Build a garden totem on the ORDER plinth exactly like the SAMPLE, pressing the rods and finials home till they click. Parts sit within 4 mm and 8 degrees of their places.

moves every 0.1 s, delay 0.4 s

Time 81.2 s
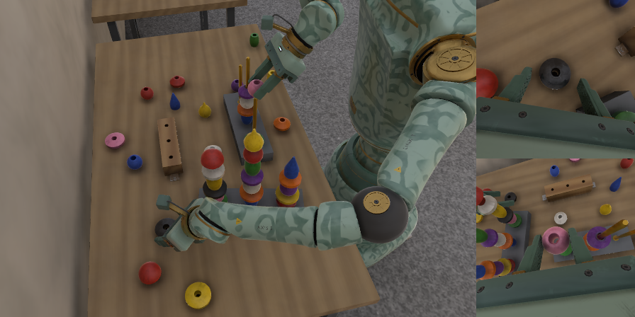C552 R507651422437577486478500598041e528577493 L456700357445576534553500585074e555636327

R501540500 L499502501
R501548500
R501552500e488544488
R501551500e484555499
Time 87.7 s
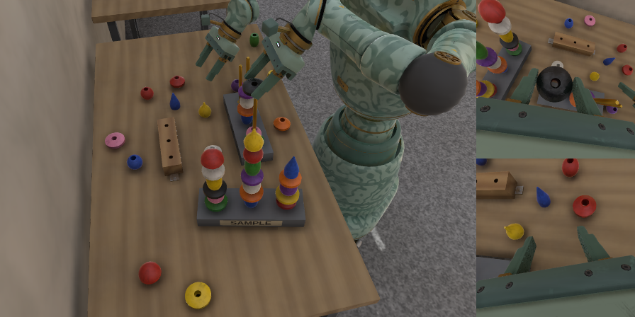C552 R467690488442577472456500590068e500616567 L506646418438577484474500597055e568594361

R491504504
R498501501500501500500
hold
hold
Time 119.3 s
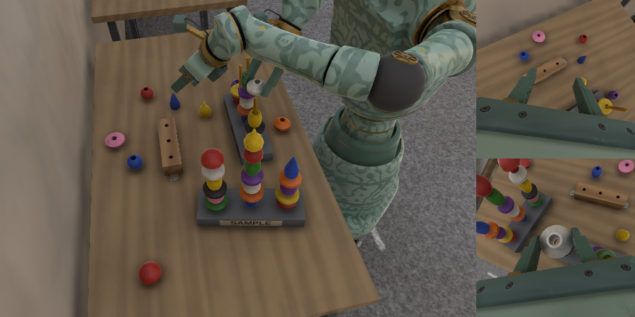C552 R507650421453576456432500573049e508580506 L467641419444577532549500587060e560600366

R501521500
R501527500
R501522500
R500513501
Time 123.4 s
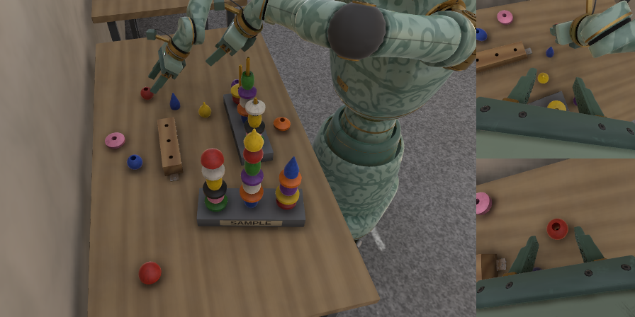C552 R429696479437577486478500597059e493618542 L484656465438577519529500596060e544590395

L522548517500497500500
L518549510500498500500e491539516
L514546506501498500500e493552504
L509536504e497550498
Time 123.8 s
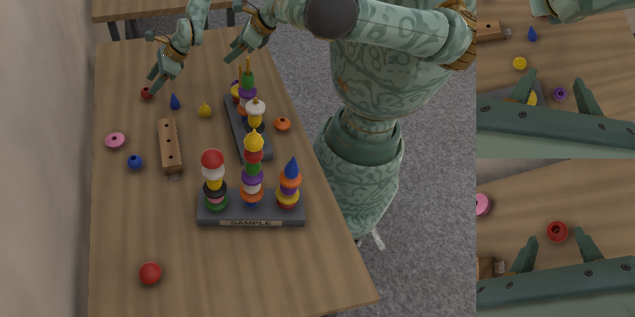C552 R429696479437576486478500597059e493618542 L493671481437577513521500598060e538598412

L505525503500499500500e499534499
L502512502
hold
hold
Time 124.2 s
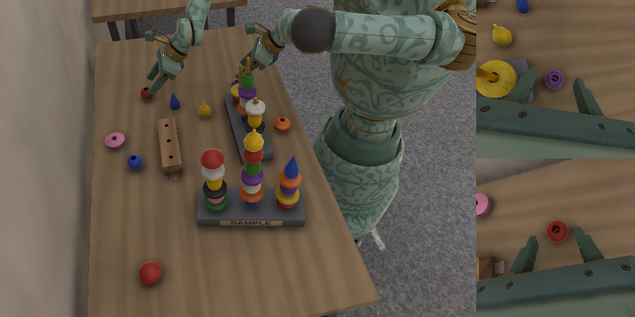C552 R429696479437576486478500597059e493618542 L500691485437577511518500598060e535617415

hold
hold
hold
L500499499
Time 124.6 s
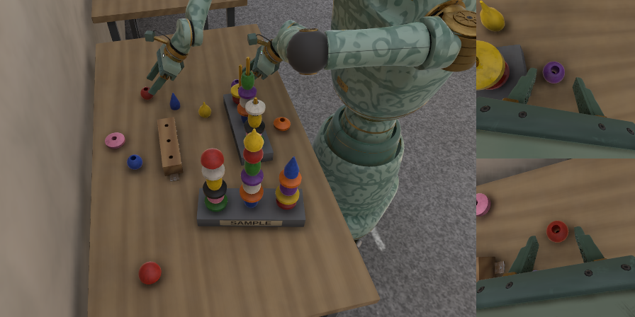C552 R429696479437576486478500597059e493618542 L501696486437577511517500599060e535620416

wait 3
L495505501e501512497
L489511501e502523496
L487517501e503523499
L489518502
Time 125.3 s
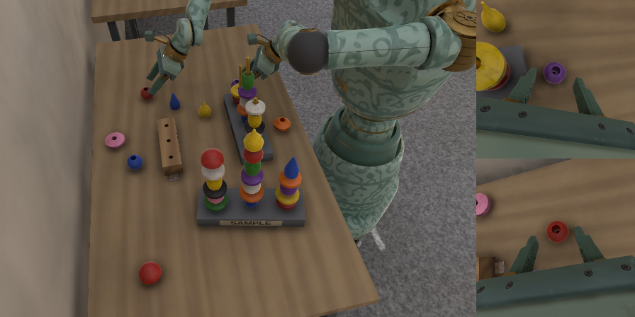C552 R429696479437576486478500597059e493618542 L501696485437577511517500599060e535620416

L493514502
L497509501
hold
hold
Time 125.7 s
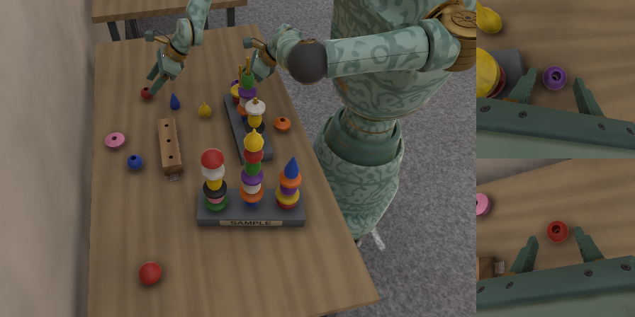C552 R429696479437576486478500597059e493618542 L496701486437577511517500599060e536629416

L501500499500500500479
hold
hold
hold
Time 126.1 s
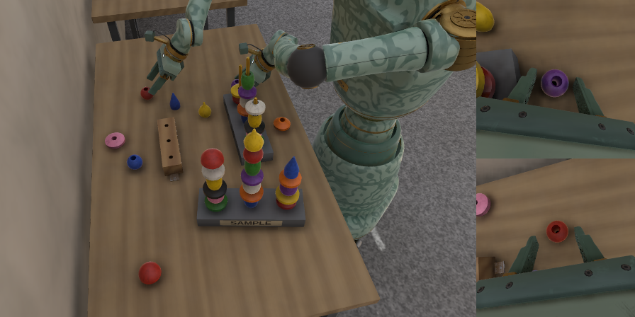C552 R429696479437576486478500597059e493618542 L495704486437577511517500599059e536630416

L500498500
L500491499
L500482497500498500500
L499470494500496500500
L498460490500493500500e498472492
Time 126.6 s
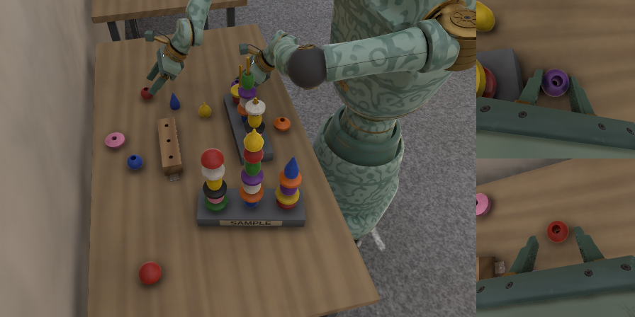C552 R429696479437576486478500597059e493618542 L495704486437577511517500599041e536630416

L497452486500491500500e498465493
L498450485500490500500e500462493
L499449484500489500500
L499448483500489500500
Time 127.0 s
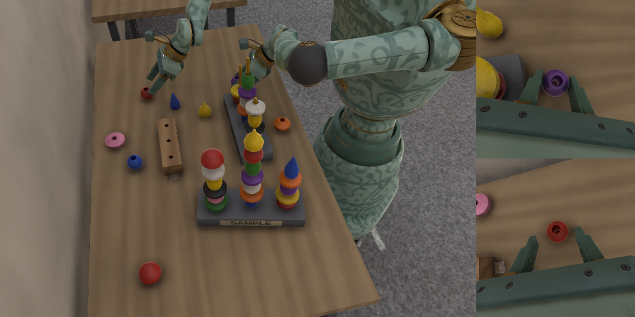C552 R429696479437576486478500597059e493618542 L494697485437577509514500599041e536626414

L499450483500490500500
L500455481499490500500
L505465476499490500500
L510477472500491500500
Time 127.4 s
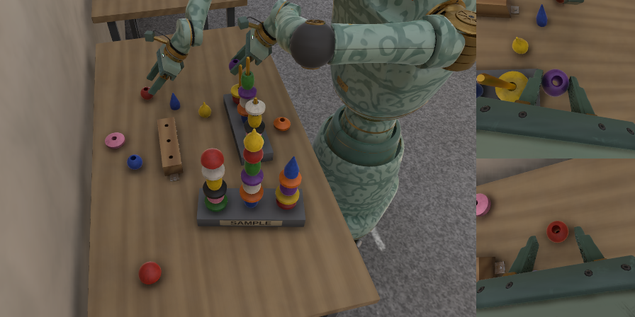C552 R429696479437576486478500597059e493618542 L494677479436577501501500600041e536611411

L510490474500493500500
L506499480500494500500
L503502489
hold
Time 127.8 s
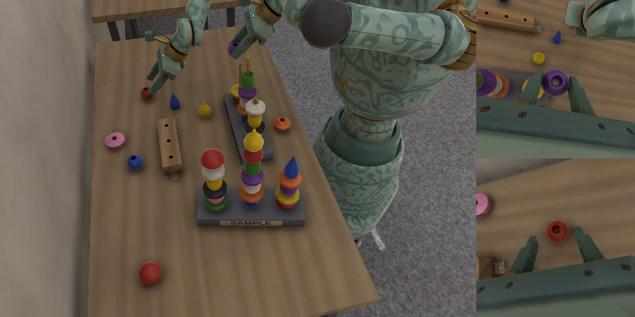C552 R429696479437576486478500597059e493618542 L495658469437577490485500599041e540595405

hold
hold
hold
R495505500 L501505500
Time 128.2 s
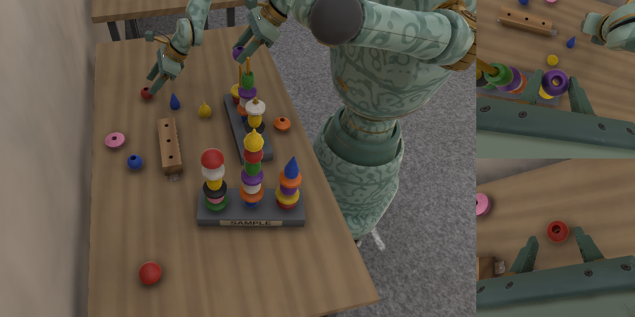C552 R429696479437576486478500597059e493618542 L497657462437577487479499598041e541593402

R490512499 L502511500
R488517498 L502515500
R489517498e500511486 L501515500
R493513499 L501521500
R497508499500500500479 L501529500
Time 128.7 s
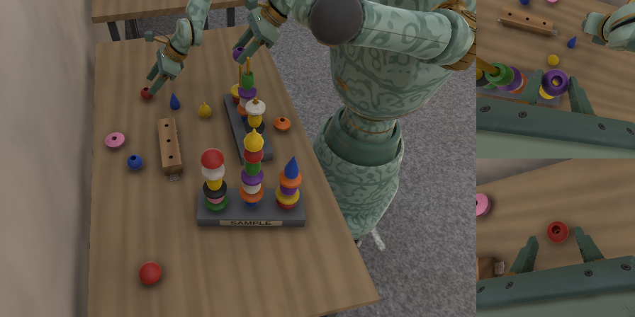C552 R427697479437576486478500597059e493620540 L497658462437577486478500598041e541594402

L501535500
L501536501
L502527501
L502516500
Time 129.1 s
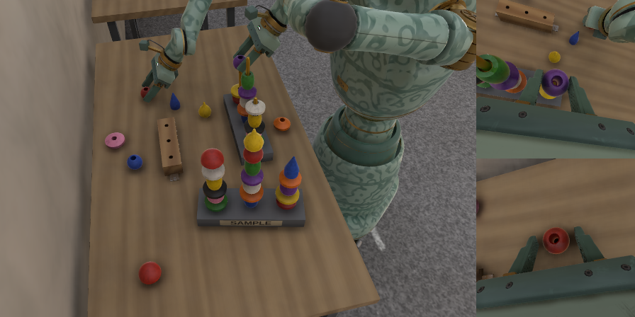C552 R423703479437577486478500597059e493623536 L497665462437577486478500598041e540598402

L501508500
L501504500500500500510
L501502500
hold
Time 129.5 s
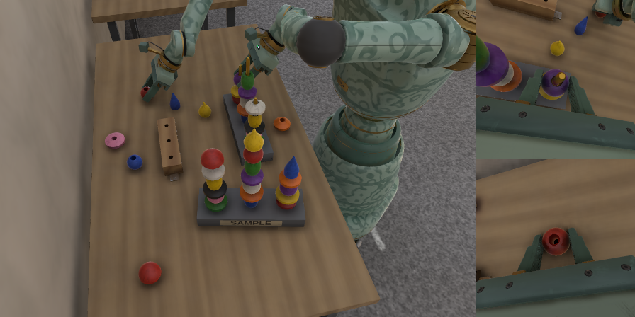C552 R423704479437577486478500597041e493624536 L498680462437577486478500598041e537608404

hold
R501498500 L501498501
R504491498 L504496501500502500500
R509482496500501500500 L508494502500505500500
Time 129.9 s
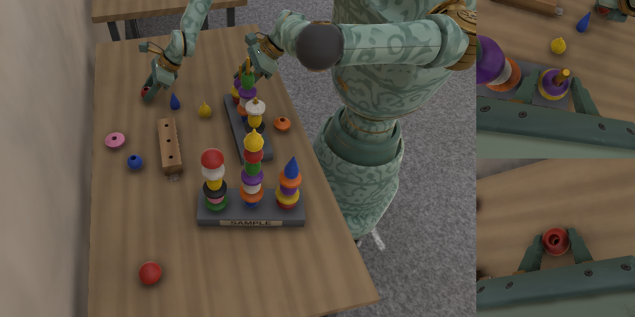C552 R423704479437577486478500597041e493624536 L498682462437577486478500598051e537609404

R518472492500503500500 L511494502500508500500
R526465488500504500500 L512495502500510500500
R533462485500504500500e500472501 L513498500500512500500
R537462483500504500500e501470497 L515500499500513500500
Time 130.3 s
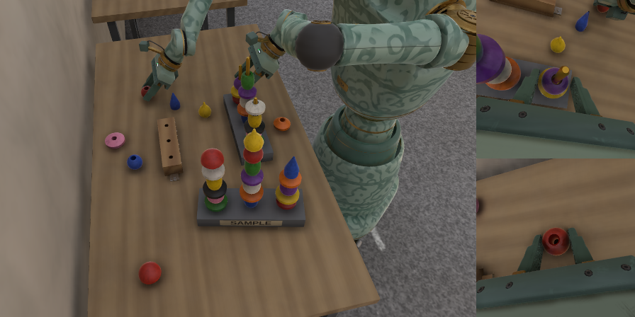C552 R425701478437577486478500598041e493622537 L499681462437577488481500598051e537608404

R539463482500504500500e502471494 L516502497500515500500
R540463483500503500500e503472492 L518503495500517500500
R540463483500502499500e504472490 L519504492500518500500
R540462483e506470489 L520504489500518500517
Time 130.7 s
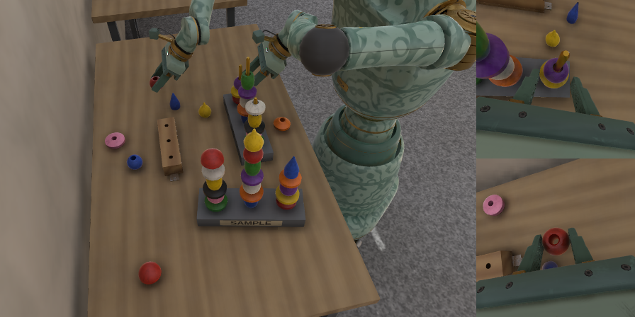C552 R438686472436576489484500599041e493611538 L504680463436577499498500600051e539608397

R540462483 L520505487500518500500
R540462483 L520506486500518500500
R540463482 L520508486500518500500
R540463481 L521510485500518500500
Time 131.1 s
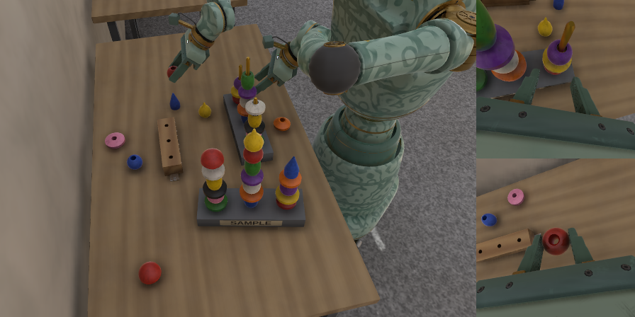C552 R452673466436577491487500599041e494602536 L511681460437577513520500598051e542610389

R540463481 L521512484500518500500
R541464481500499500500 L520512482500518500500e527498471
R543465481500497500500 L519512480500518500500
R543467481500496500500 L518512479500518499500e530495474
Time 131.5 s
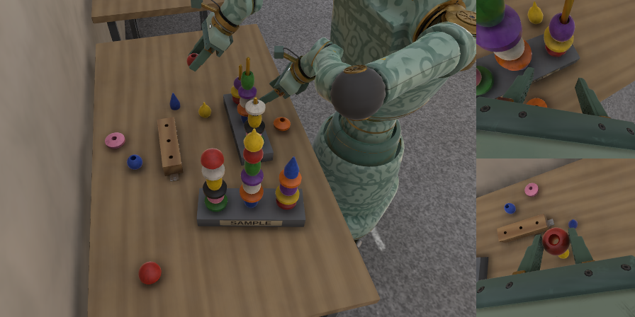C552 R468657459436577491487500599041e497590530 L519684454443577529545501589068e550612374

R543471482501496500500 L515514480500517499500e528500478
R540477482500496499500 L512514483500515500500e522501484
R531487485500497499500 L509512489500512500500e513502491
R521497489500497500500 L505509495500508500500e506503496
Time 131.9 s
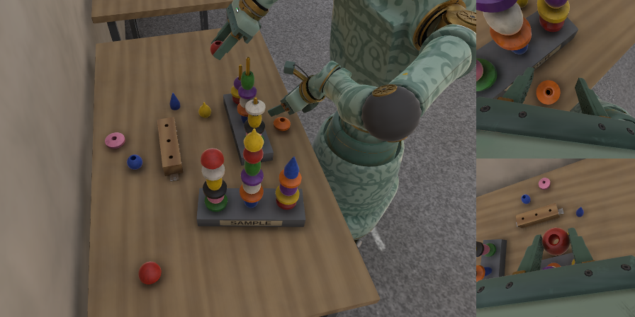C552 R485643451436576489484500599041e505576522 L527690446452576543567501574068e562613362

R510501494 L502505498
R504500497
L501500500
hold
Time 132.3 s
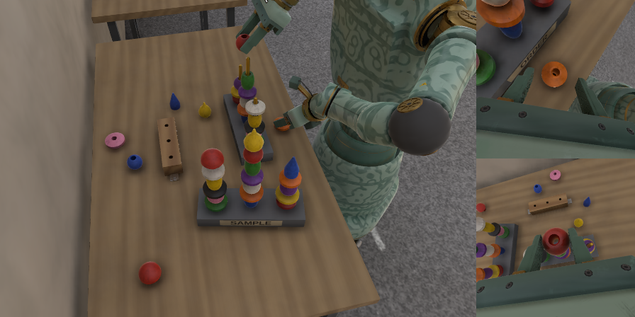C552 R500635444437577487479500598041e513568515 L532695440462576552581500559068e571613355

hold
hold
R500506501 L497505506
R500512501 L493511511
R500515501 L491516512
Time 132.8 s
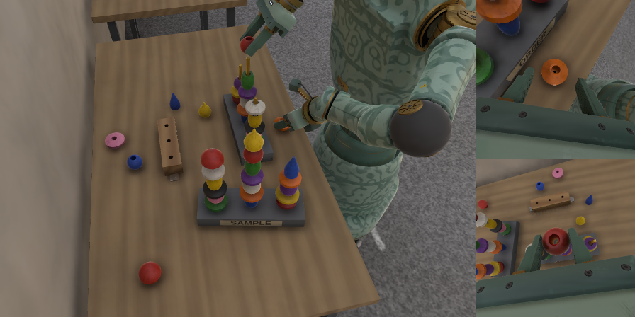C552 R502636443437576486478500598041e514567513 L532696440463576552581500558068e572614354

R500516500 L492517510
R501521500 L496513507
R501527500 L499508504500500500479
R501523501
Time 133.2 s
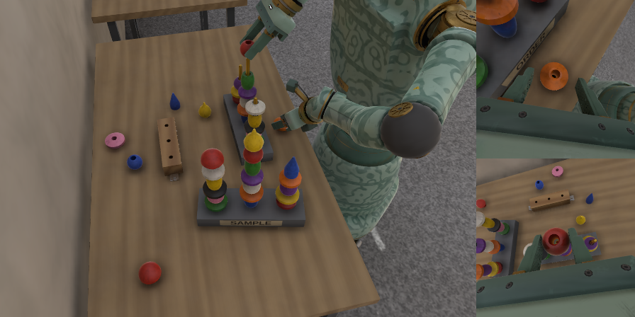C552 R501640443437576486478500598041e513569512 L530700443463577552581500558068e568619357

R501514501 L500501501
R501507500
R501505500500500500510
hold
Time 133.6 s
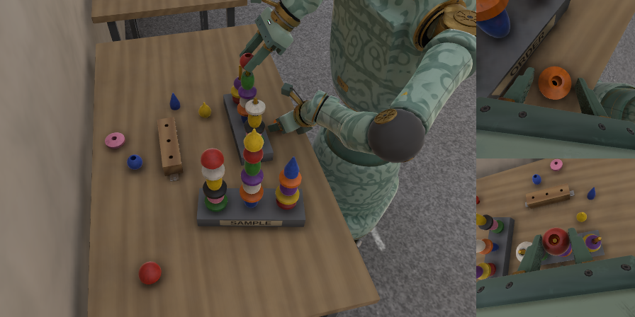C552 R501649443437577486478500598041e511572509 L528704445463577552582500558051e566623358

hold
hold
hold
R500496500500497500500
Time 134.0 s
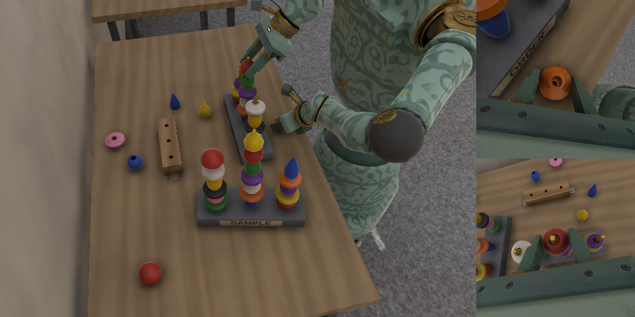C552 R502652443437576486478500598051e511575507 L528704445463577552582500558049e566623359

R498492499500495500500
R495491498500492500500
R491493498500491500500
R487495497500489500500
R484496496500488500500
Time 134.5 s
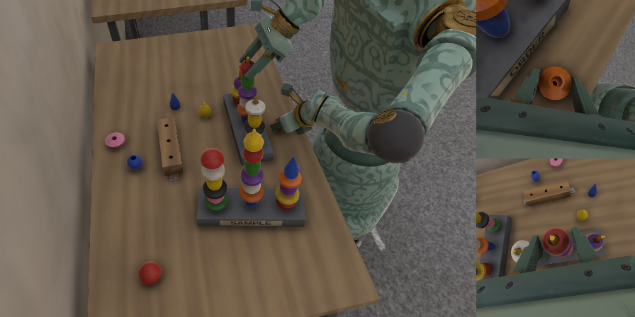C552 R502652443437576485476500597051e510575508 L528704445463577552581500558049e566623359

R481498496499486500500
R478501497499484500507
R476503498500483500500
R477505500500482500500 L500499501
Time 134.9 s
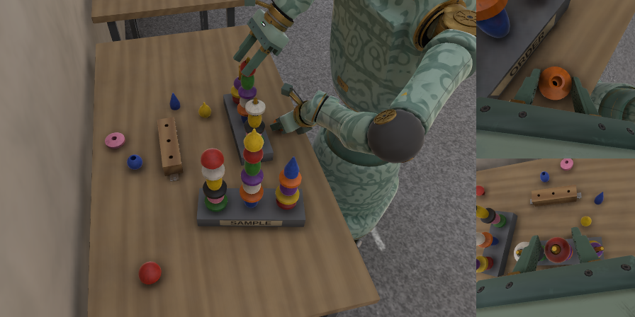C552 R498649442440577477464500593051e506577514 L528704445463577552581500558049e566623359

R479508503500481500500 L498492502500498500500
R481510506499481500500 L496484505500494500500
R484513509499482501500 L493477510500489500500
R487516512500482501500 L490472515500486500500
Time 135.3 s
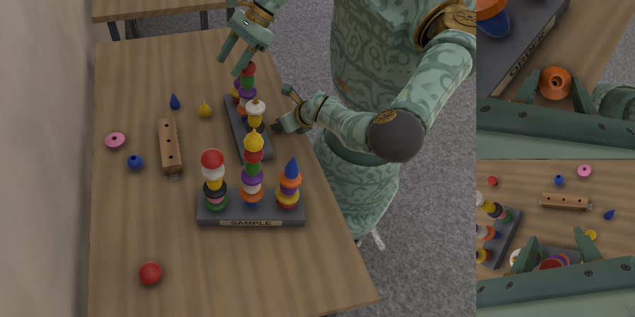C552 R488649440448577463441500581058e498589529 L528704445463577552581500558049e566623359

R489519513500481501500 L487469518500484500500e481494516
R490521514500482500500 L484467520500482500500e476491521
R492524515500483500500 L483465518500481501500e475486524
R493524514500484500500 L484463516500482501500e476478527
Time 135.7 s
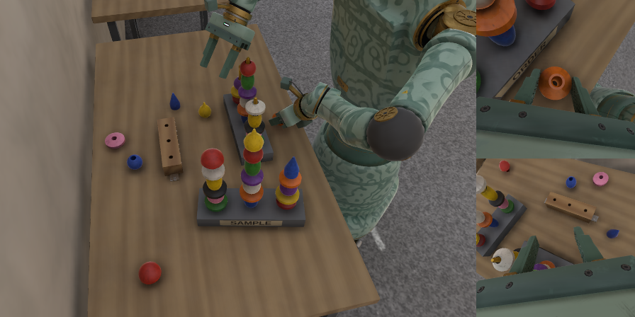C552 R481654442459577451424500565058e495597539 L527699447459577549576500565049e565622359

R495524513500484500500 L486461516500482500500
R495523513500485501500 L486461518500481500500
R495523513499486501500 L486464518500481500500
R495521513499486500500 L486466517500482500500
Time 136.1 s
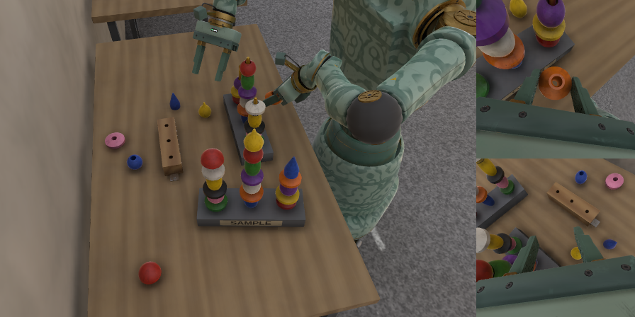C552 R477663448473577442410500543058e495607550 L520685455448577537558500582049e556618367

R496521513500486500500 L481468510500482500500
R496521513500486501500 L476471503500482501500
R496524513500486501500 L472477497500483501500
R496525513500485500500 L471484494500484500500
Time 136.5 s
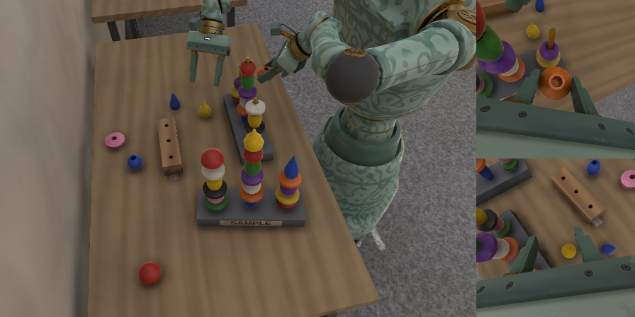C552 R474673453486576437403500522058e496614556 L514669462440577522534500594049e547606381

R497527511500484500500 L476494494500488500500
R498526509500485500500 L483501496500492501500
R500521506500488501500 L492503498
R500515503500492501500
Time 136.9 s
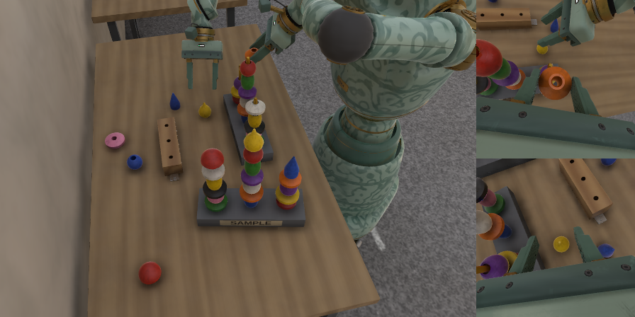C552 R472682458499576435400500502058e497623559 L505658464436577505508500600049e544594392

R501508500 L501499500500500500500
R501502500500499500500
hold
R500499500
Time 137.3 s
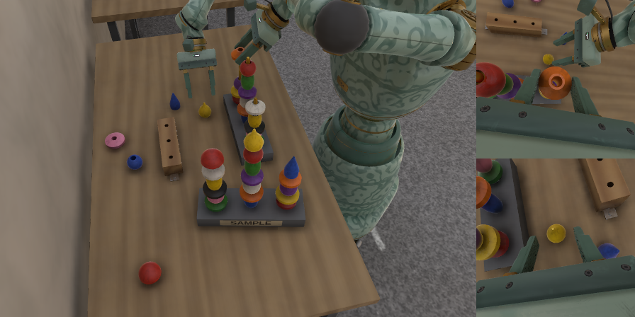C552 R471693462513576437402500480058e498633557 L497657462436577497495500600049e543594396

hold
hold
hold
R500499500
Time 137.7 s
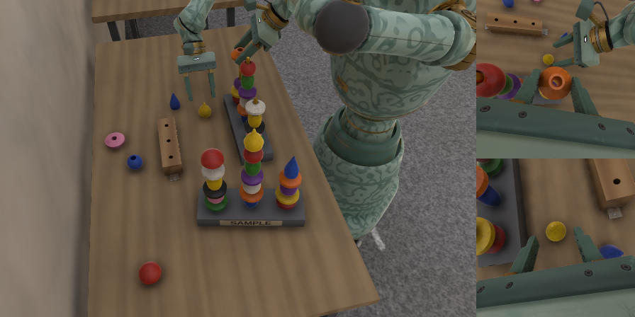C552 R471695463514576437402500478058e498634557 L497657462436577497495500600049e543593396

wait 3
R503506494 L501505500
R505513488 L501511500
R505519486e497507485 L501515500
R504519488e498507486 L501515500
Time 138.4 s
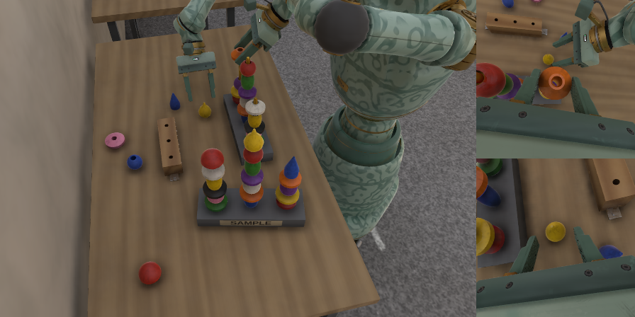C552 R471695462514576437402500478058e498633557 L497657462436577497495500600049e543593396

R503514492e499507490 L501521501
R502509496500500500472 L501526501
L501523500
L501514500
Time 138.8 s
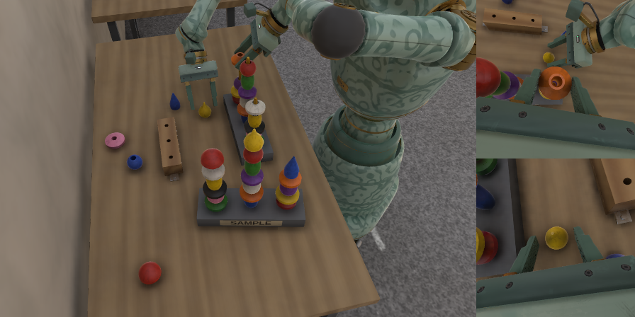C552 R472701458515576437402500478058e497636553 L497662462436577497495500600049e542596396

L501507500
L501504500500500500510
hold
hold
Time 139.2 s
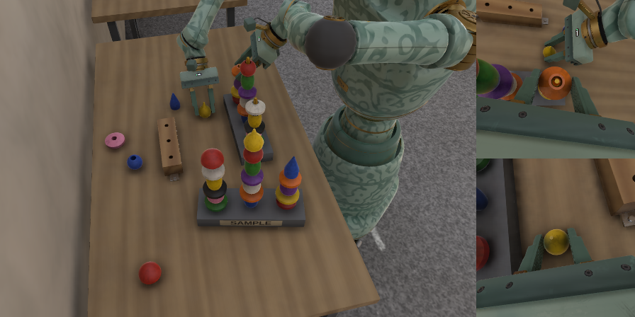C552 R473704456515576437402500478039e497638550 L497672462436577497495500600049e540603397

hold
L501498500
L505492500
R501499500 L510484501
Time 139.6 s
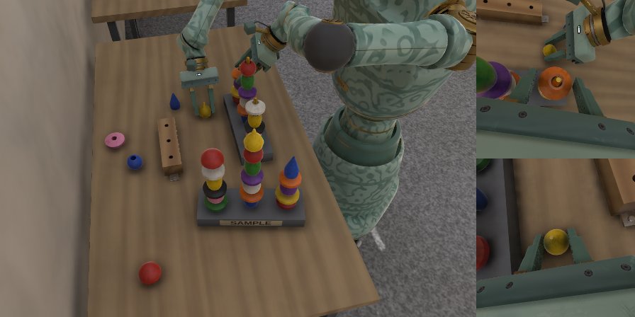C552 R473704456515576437402500478039e497638550 L497673462436577497495500600059e540604397

R502492500501502500500 L517473502e506473501
R504481501501505500500 L523463502500500500531
R507468501500509501500 L527455499
R510459501500512501500 L527451495
R512458501500513500500 L524452486
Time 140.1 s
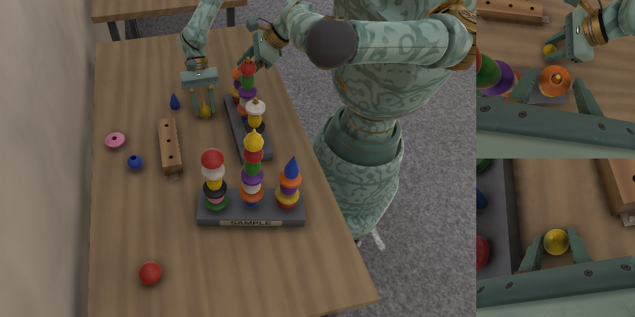C552 R473704456515576437402501478039e497637550 L500668463436577497495500600059e541598397

R512460501500513499500 L519456476499501499500
R512462500500513499500 L512464464499502499500
R513463500500513500500 L506471454500503500500
R514463499500513500500e503471506 L503479447500503500500
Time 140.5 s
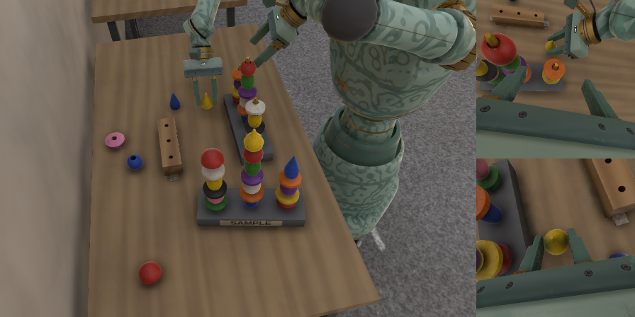C552 R475692456506577436401499490039e496629555 L510652462435576497495500600090e546586396

R515461499500513499500e503471503 L501483445500503500500e540522443
R516458499500514499500e503472499 L502485445500503500500
R517457498500514499500e504470497 L505486445500502500500
R519454495500515500500 L509485446499502500500
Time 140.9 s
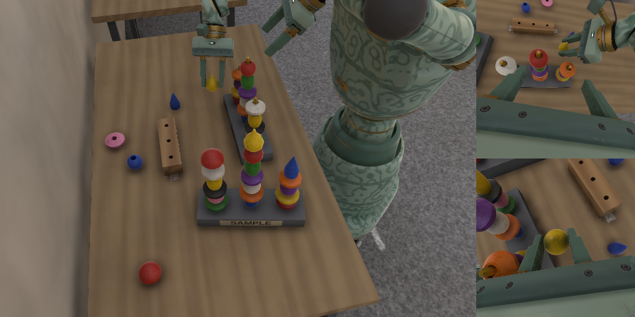C552 R481675457492577436401499512039e497613560 L515635446436576500499500600090e564580373

R522452492500516500500 L514485447499503500500
R523455487500517500500 L518488448500503500500
R522458481500517499500 L520491448500503500500
R523466477500517499500 L522497449499503499500
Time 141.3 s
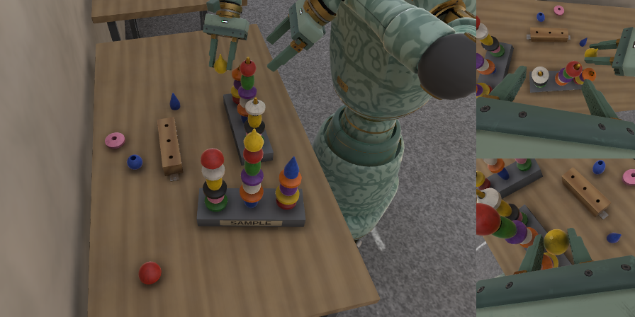C552 R487660456482577438404500529039e498604561 L516630426436577503503499600090e578588357

R522475475500517500500 L523502450499504499500
R515489478500513500500 L522504453500504500500
R508500483500508500500e508485470 L520504457500504500500
R503504492499504499500 L514501468499503500500
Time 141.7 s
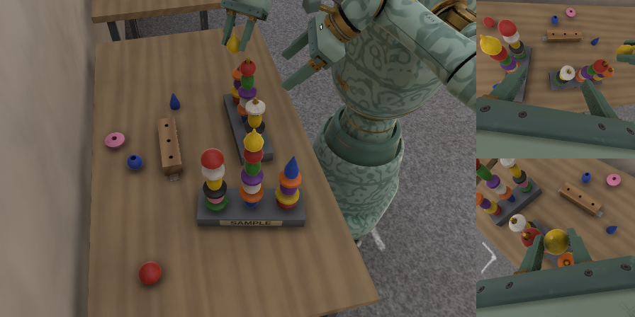C552 R497639450466577446415500553039e501583547 L525625401436576506509499600090e609601344

R501501498 L509498479499502500500
L505497490
hold
hold
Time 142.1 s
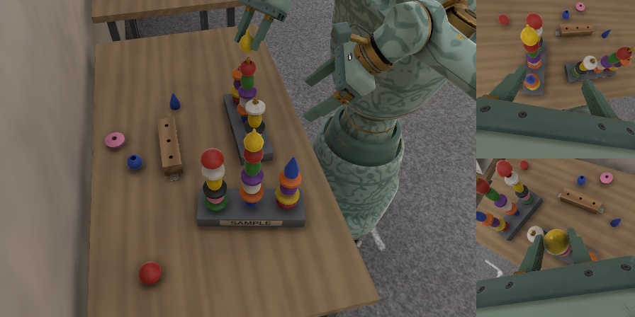C552 R502636442457577453425499567039e505575534 L534626382436576510515499599090e628611344

hold
hold
hold
hold
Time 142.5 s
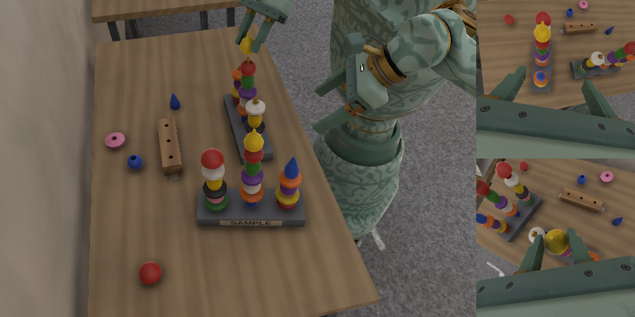C552 R502635442457577452426501567039e505575534 L535626378436576511516500599090e631612345

R501500501
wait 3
R500505501
R501511501
R501513500
